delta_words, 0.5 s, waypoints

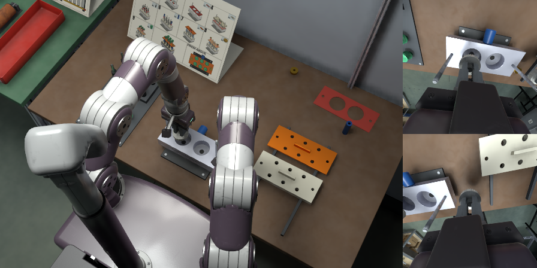R 61 1447 657, 0 100 -1, 86 -1 -51, 12. L -114 1437 764, 0 100 -1, 86 0 -51, 12. Base. Camera 1573, -3 89 46, 100 3 0

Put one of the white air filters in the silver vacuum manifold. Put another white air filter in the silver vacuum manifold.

R right 0 cw 1 close 12 L right 5 down 14 away 1 ccw 1 close 12 B500500500
